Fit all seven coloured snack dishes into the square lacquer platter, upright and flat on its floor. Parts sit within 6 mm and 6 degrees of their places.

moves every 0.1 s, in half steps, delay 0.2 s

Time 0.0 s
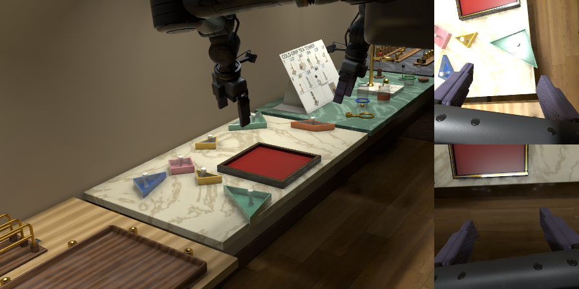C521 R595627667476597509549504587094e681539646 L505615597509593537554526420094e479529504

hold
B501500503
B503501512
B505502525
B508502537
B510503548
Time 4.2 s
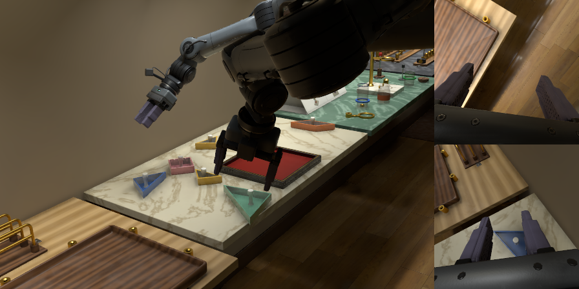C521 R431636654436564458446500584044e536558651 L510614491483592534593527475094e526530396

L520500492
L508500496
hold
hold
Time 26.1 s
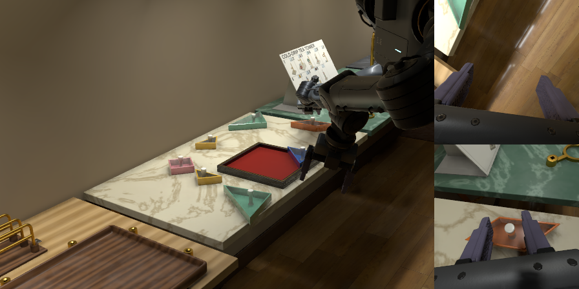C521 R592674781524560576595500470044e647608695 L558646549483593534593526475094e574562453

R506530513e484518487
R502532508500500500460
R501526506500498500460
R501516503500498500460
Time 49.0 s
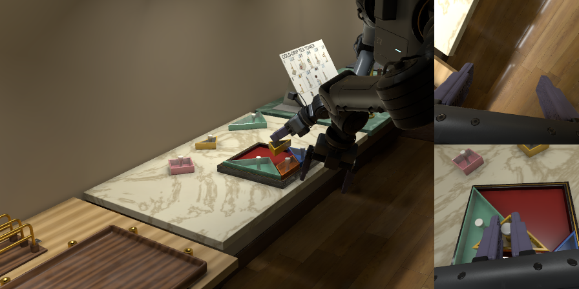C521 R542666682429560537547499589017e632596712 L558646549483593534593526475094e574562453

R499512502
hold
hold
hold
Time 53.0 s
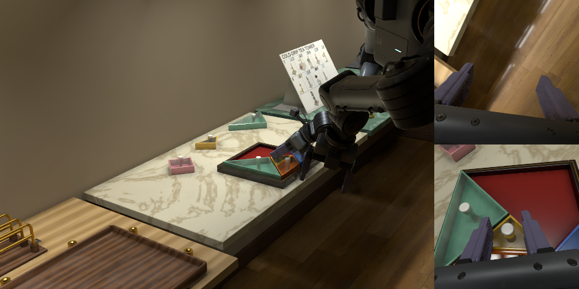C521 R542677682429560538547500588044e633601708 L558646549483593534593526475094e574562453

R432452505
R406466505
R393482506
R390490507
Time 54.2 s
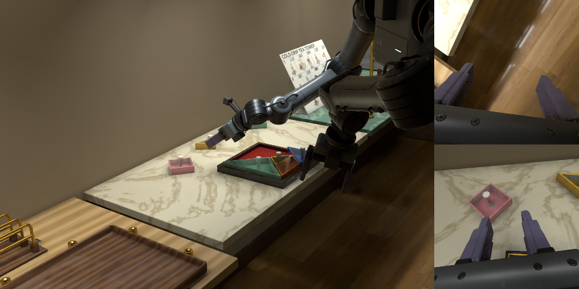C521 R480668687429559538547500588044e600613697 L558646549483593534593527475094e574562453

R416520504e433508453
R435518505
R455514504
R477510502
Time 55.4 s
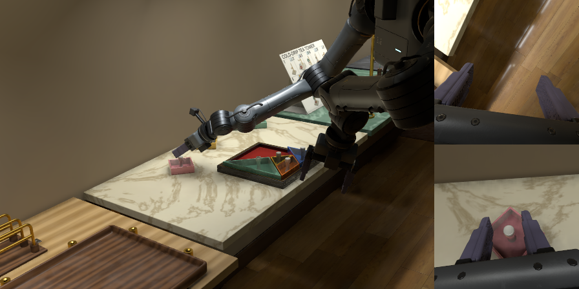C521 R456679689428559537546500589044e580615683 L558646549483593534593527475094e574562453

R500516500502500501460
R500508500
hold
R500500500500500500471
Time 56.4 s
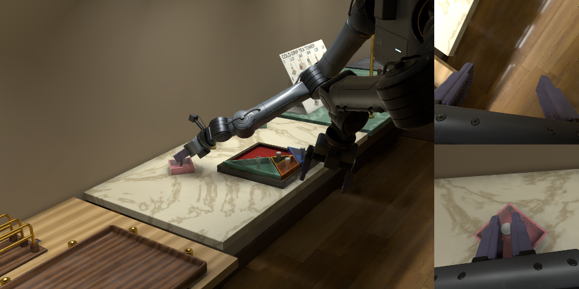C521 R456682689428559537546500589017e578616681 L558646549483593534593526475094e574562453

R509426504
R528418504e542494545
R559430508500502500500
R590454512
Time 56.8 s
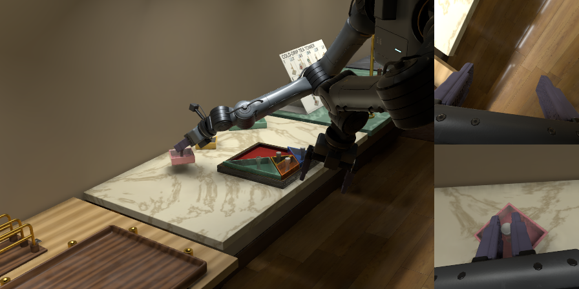C521 R461666690428559537546500589017e584614688 L558646549483593534593526475094e574562453

R605476514500502500500
R610490515500502500500e586478555
R610496515e582472550
R610500515500504500500e578462549
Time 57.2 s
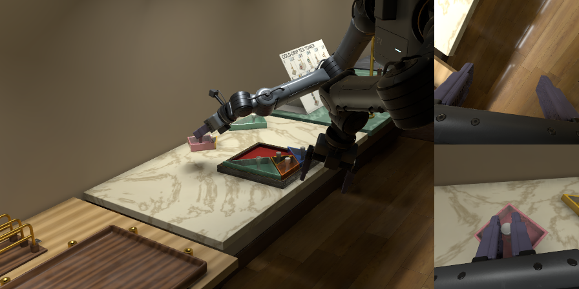C521 R480661692429559538547500588017e602610701 L558646549483593534593526475094e574562453

R612502516e570454546
R612502516e564448545
R612502516502502501500
R612500516502504501500
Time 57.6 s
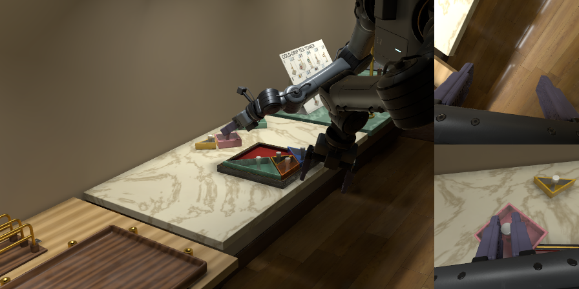C521 R505661695429559539548500588017e619600711 L558646549483593534593526475094e574562453

R610500515
R609502517500504500500
R602506517
R588512512
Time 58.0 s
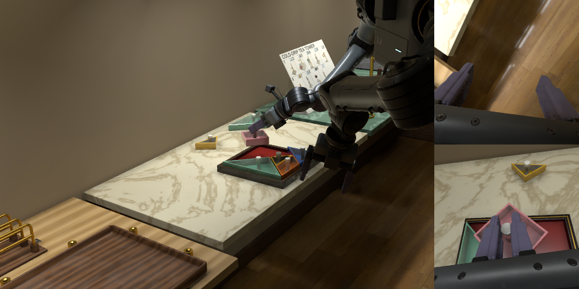C521 R529661698430559541550500586017e628588719 L558646549483593534593526475094e574562453

R559526508502502501500
R534538506
R516538501
R504528501
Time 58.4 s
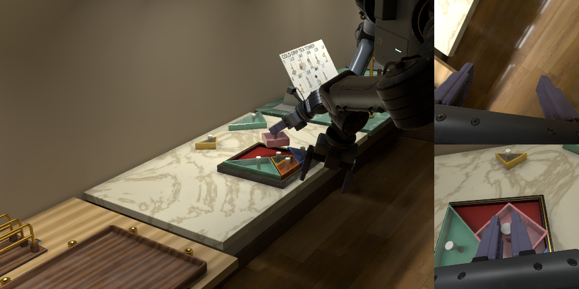C521 R543667699430558542551500586017e634586719 L558646549483593534593526475094e574562453

hold
hold
R500500500
hold
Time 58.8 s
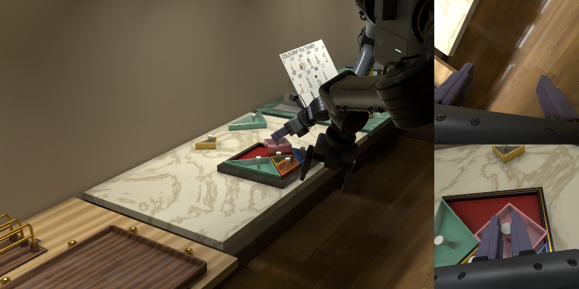C521 R544670700430558542551500586017e635588717 L558646549483593534593526475094e574562453

hold
R500504500
R500508500
R500510500
R500510500
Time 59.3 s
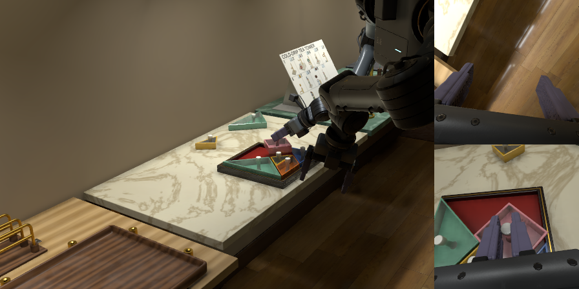C521 R543671699430558542551500586017e635589717 L558646549483593534593526475094e574562453

R500510500
R500510500
R500510500
R500510500
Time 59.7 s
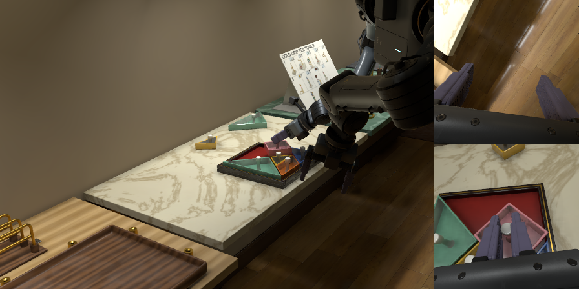C521 R544673699430558542551500586017e636590716 L558646549483593534593526475094e574562453

R500510500
R500510500
R500510500
R503510499
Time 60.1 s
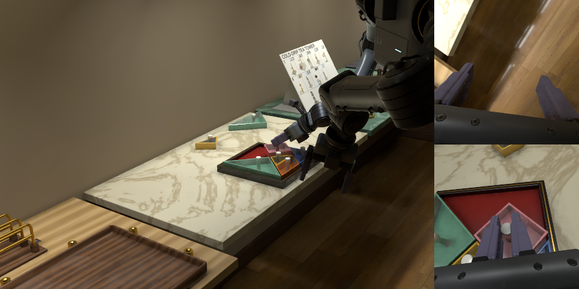C521 R543676699430558542551500586017e636592714 L558646549483593534593526475094e574562453

R507510497
R507508497
R504508498
R500508500
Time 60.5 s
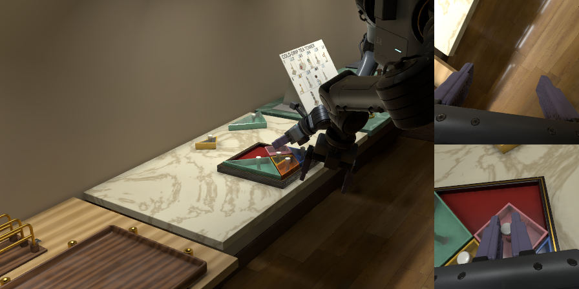C521 R545678699430558542551500586017e637593713 L558646549483593534593526475094e574562453

R500506500
R500500500
hold
hold
hold
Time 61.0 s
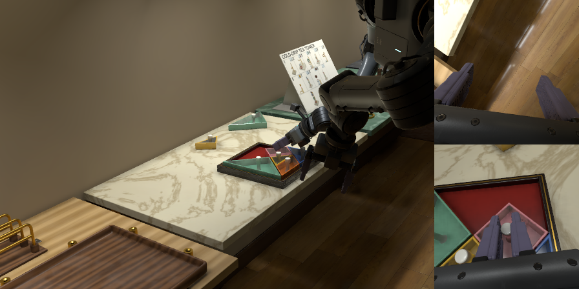C521 R545679699430558542551500586017e637594713 L558646549483593534593526475094e574562453

hold
hold
R500500500500500500527
hold
R500498500
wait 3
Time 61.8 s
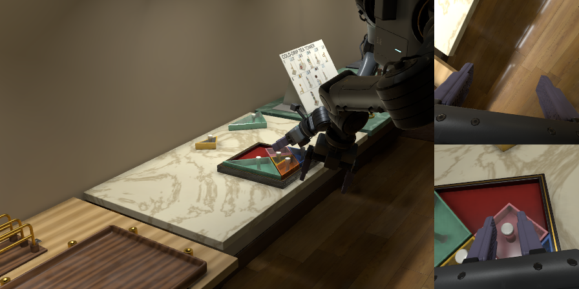C521 R545679699430558542551500586044e637594713 L558646549483593534593526475094e574562453

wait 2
R500478500
R496456502498498499500
R475450517498492499500
R451452535499484497500
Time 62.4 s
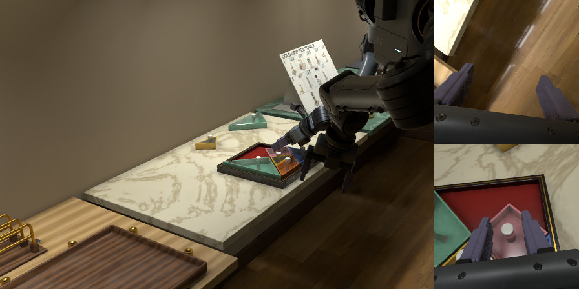C521 R545675699430558542551500586044e636590716 L558646549483593534593526475094e574562453

R431464546498476496500
R423480552498472496500
R420490553498472496500
R420496553499472494500
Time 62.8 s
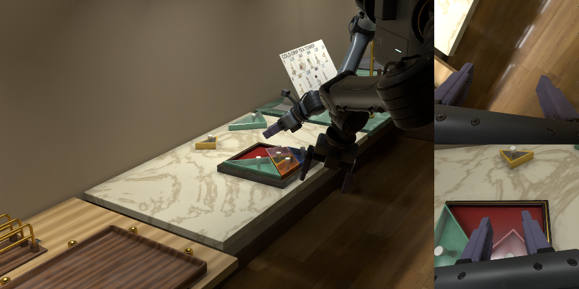C521 R533667707426560531539500592044e621570727 L558646549483593534593527475094e574562453

R419500554499470494500
R419502554499470494500
R421508554499472494500
R421514554499472494500
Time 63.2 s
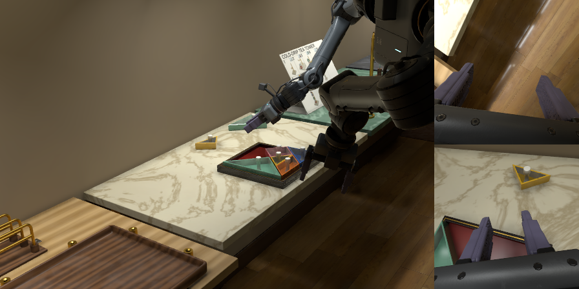C521 R515666719423563514517500598044e612563729 L558646549483593534593527475094e574562453

R425518551499472494500
R428518551502472494500
R433520547501474496500
R438520543501476496500e429562463
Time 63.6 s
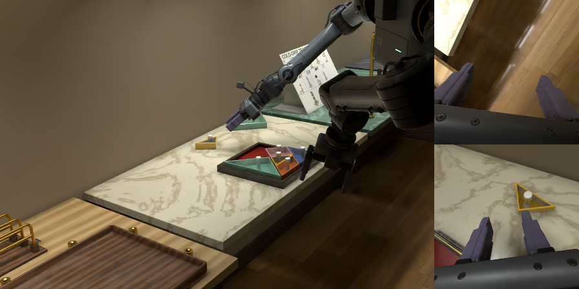C521 R498669731425566497496500600044e608577725 L558646549483593534593527475094e574562453

R450518532501482496500
R463514523501488498500
R480508516501494498500
hold
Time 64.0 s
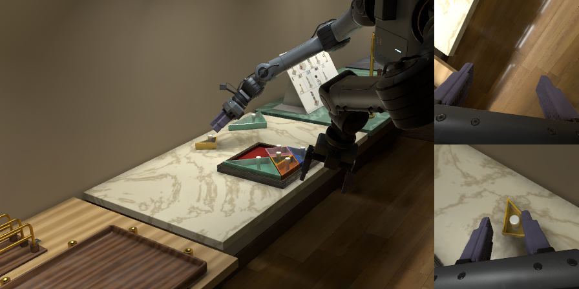C521 R485674739428568484479500598044e593587718 L558646549483593534593527475094e574562453

hold
hold
R494510498
R486524496
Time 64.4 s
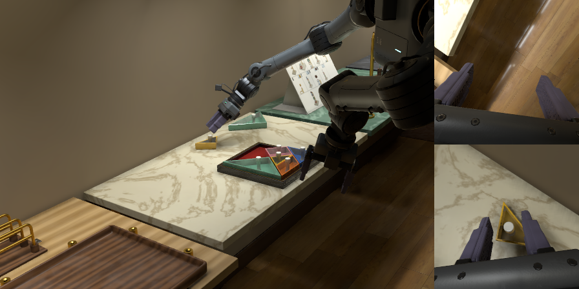C521 R484674740429568484478500598044e591587717 L558646549483593534593526475094e574562453

R484530495
R489530498500500500460
R496524499502500501460
R498516499500500500460
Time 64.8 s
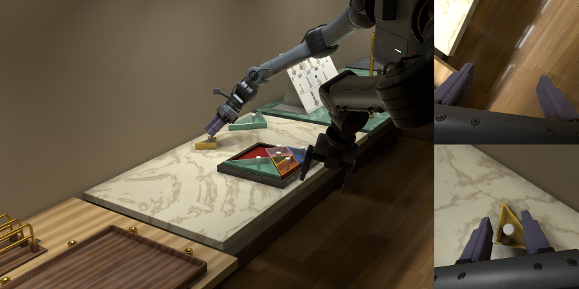C521 R482679739429568484478500598044e584591712 L558646549483593534593526475094e574562453

R500508500500500500500
R499502502500500500470
hold
hold
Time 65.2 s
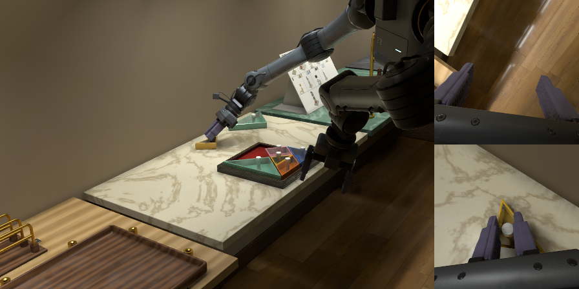C521 R482682739429568484478500598017e582592711 L558646549483593534593527475094e574562453

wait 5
R502502501
hold
hold
R502480501
R503454502500502500500
R509430501500506500500
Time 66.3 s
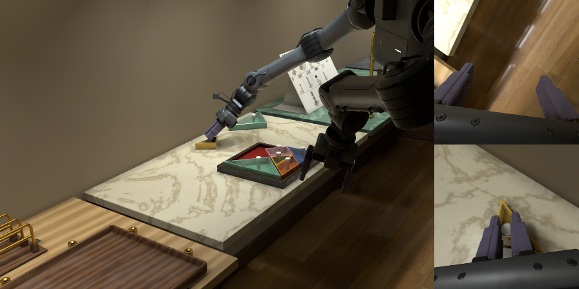C521 R482682739429568484478500598017e583591712 L558646549483593534593527475094e574562453

R518420495500514500500
R533434486500524500500
R546456478499532502500
R551474474499534502500
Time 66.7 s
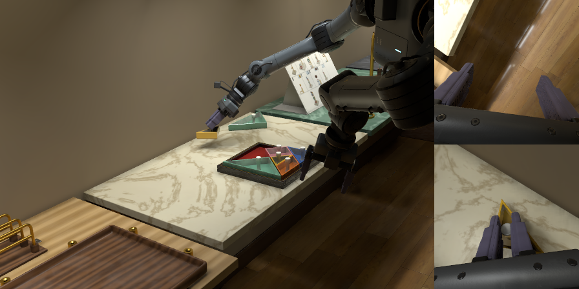C521 R485667739428569491487500599017e600581722 L558646549483593534593526475094e574562453

R551484474499536502500
R550492475499536502500
R551496476500536500500
R555498479500538500500
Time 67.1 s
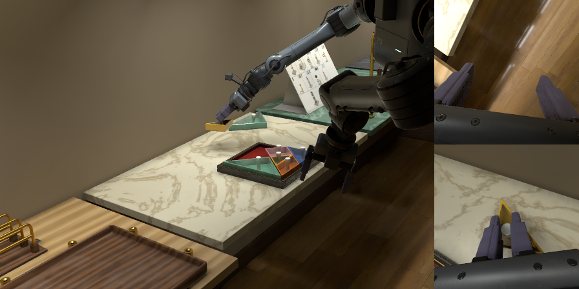C521 R496661734427568510513500599017e610570728 L558646549483593534593526475094e574562453

R554500480500538500500
R554502480500536500500
R555502479500536500500
R555500479500536500500
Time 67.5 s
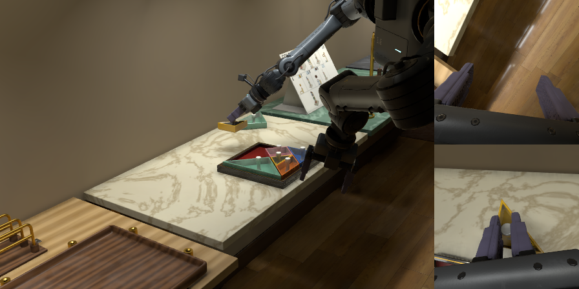C521 R508661729433568530541500591017e612564729 L558646549483593534593526475094e574562453

R555500479500538500500
R555500479500538500500
R556500477500536500500
R558500478501536498500
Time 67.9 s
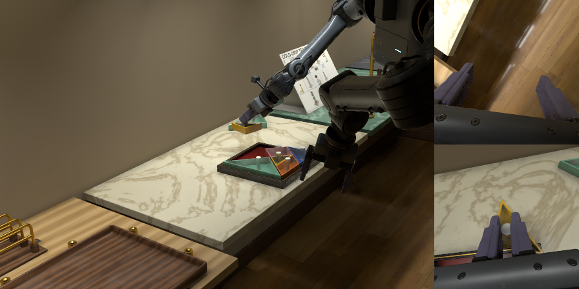C521 R520661724444568547565501576017e615568728 L558646549483593534593526475094e574562453

R556502480501536498500
R551506481500534500500
R545514482500530500500
R533526486500522500500
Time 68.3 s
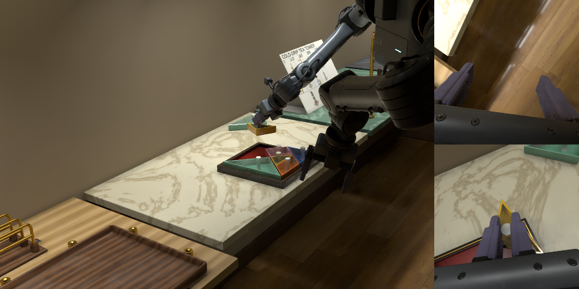C521 R532662719459568561583500556017e621576725 L558646549483593534593526475094e574562453

R521534490500514500500
R509532497
R503526499500502500500
R500514500
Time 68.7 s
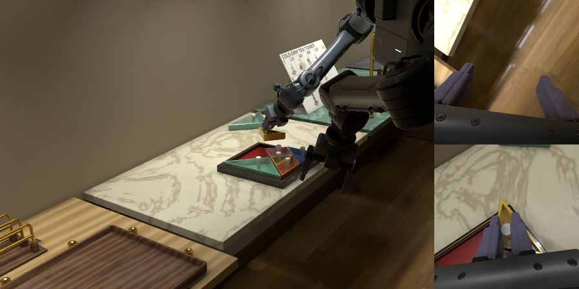C521 R539668716468568566590500543017e617580724 L558646549483593534593526475094e574562453

hold
hold
hold
hold
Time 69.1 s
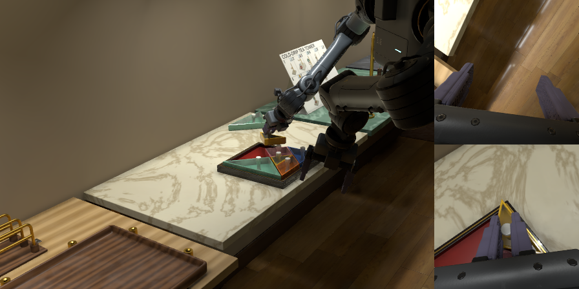C521 R539670716468568566590500543017e616581724 L558646549483593534593526475094e574562453

hold
R498498499
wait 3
R500502500
R500506500
R500508500
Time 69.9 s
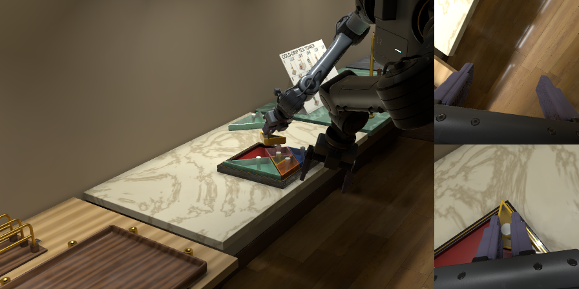C521 R539670716468568566590500543017e616581724 L558646549483593534593526475094e574562453

R500510500
R500510500
R499510502
R500510500
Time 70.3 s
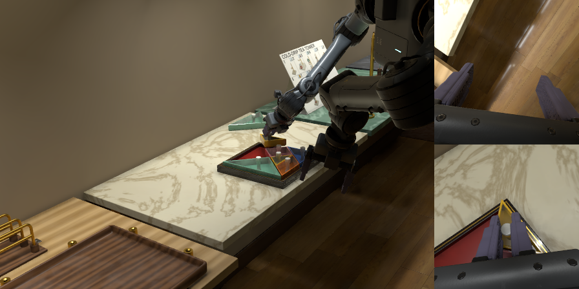C521 R539672716468568566590500543017e614581724 L558646549483593534593526475094e574562453

R500512500
R500512500
R500510500
R498510499
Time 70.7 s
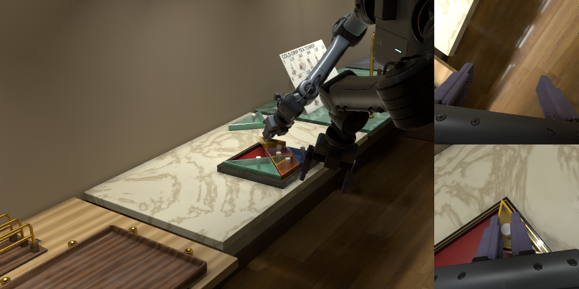C521 R539675716468568566590500543017e613582723 L558646549483593534593526475094e574562453

R501512498
R503510499
R503510502
R503508502
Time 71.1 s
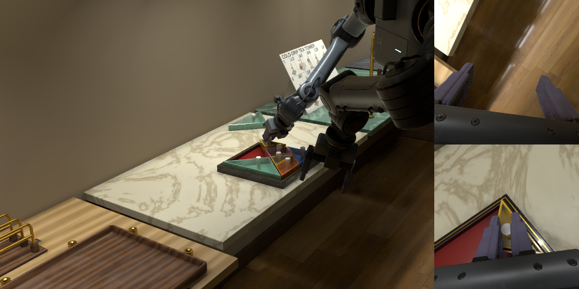C521 R539678716468568566590500543017e612583723 L558646549483593534593526475094e574562453

R500508500
R500506500
hold
hold
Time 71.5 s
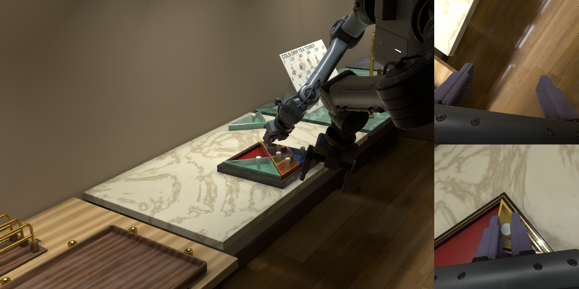C521 R539679716468568566590500543017e611583723 L558646549483593534593526475094e574562453

R500502500500500500527
R500500500
hold
hold
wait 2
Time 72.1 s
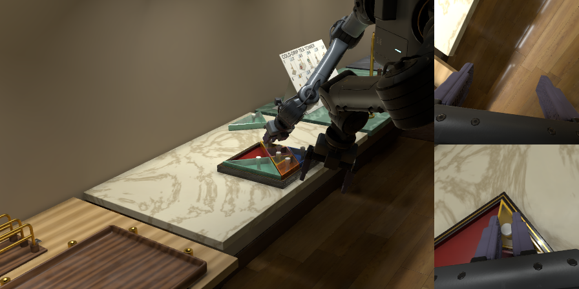C521 R539679716468568566590500543034e611583723 L558646549483593534593526475094e574562453

hold
hold
R500478500
R499458504
R497450529502498501500
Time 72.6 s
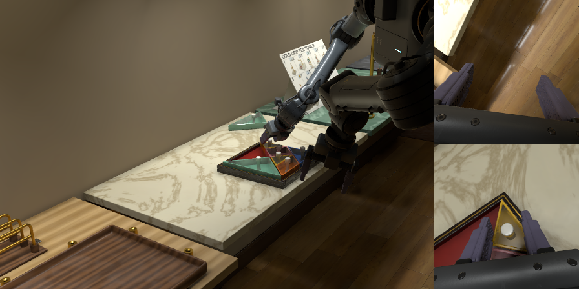C521 R539677716468568566590500543044e612583723 L558646549483593534593526475094e574562453

R496452557502494501500
R493464579504492501500
R490478592504490501500e513450516
R487486597503490502500e499446516
